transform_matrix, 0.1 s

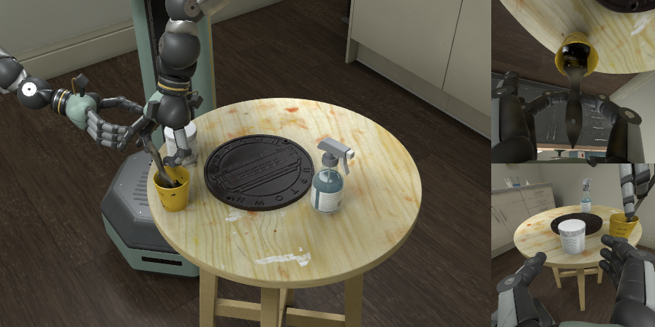R 467 67 842, 5 97 -22, 100 -6 -1, 86, tips 0 -53 145, 23 51 147, 0 51 147, -23 51 146. L 641 196 889, 32 -17 -93, 50 87 1, 14, tips 0 19 129, 23 -86 141, 0 -13 131, -23 -87 141. Camera 1511 542 1655, -75 -15 -65, -18 98 -2
right matrix: 0.018 0.998 0.053 0.467 0.218 -0.056 0.974 0.067 0.976 -0.006 -0.219 0.842; gripper: 0.086; thumb: 0.000 -0.053 0.145; index: 0.023 0.051 0.147; middle: 0.000 0.051 0.147; ring: -0.023 0.051 0.146
left matrix: -0.805 0.497 0.325 0.641 0.466 0.868 -0.173 0.196 -0.368 0.012 -0.930 0.889; gripper: 0.014; thumb: 0.000 0.019 0.129; index: 0.023 -0.086 0.141; middle: 0.000 -0.013 0.131; ring: -0.023 -0.087 0.141

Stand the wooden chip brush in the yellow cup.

right matrix: 0.018 0.998 0.053 0.466 0.219 -0.056 0.974 0.067 0.976 -0.006 -0.219 0.842; gripper: 0.087; index: 0.023 0.050 0.147; ring: -0.023 0.050 0.146
left matrix: -0.809 0.497 0.315 0.643 0.469 0.868 -0.165 0.195 -0.355 0.014 -0.935 0.885; gripper: 0.000; thumb: 0.000 0.015 0.128; middle: 0.000 -0.007 0.128; ring: -0.023 -0.086 0.141
